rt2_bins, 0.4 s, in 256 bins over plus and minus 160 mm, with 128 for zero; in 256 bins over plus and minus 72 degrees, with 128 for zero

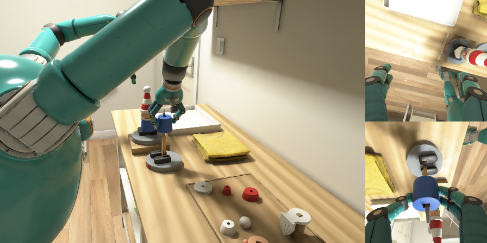R 441 39 174, 7 41 -91, -98 21 2, 44, tips 0 -32 145, 12 29 146, -12 29 147. L 432 376 262, 0 0 -100, 0 -100 0, 126, tips 0 75 145, 12 -74 147, -12 -74 147. Base. Camera 43 -727 499, 49 80 -35, 86 -51 3

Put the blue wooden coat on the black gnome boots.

0 129 128 104 128 128 128 196 128 128 128 128 128 128 128 128 128 128 128 128 128 128 128 0 128 128 128 128 128 128 128 128 128 128 128 128
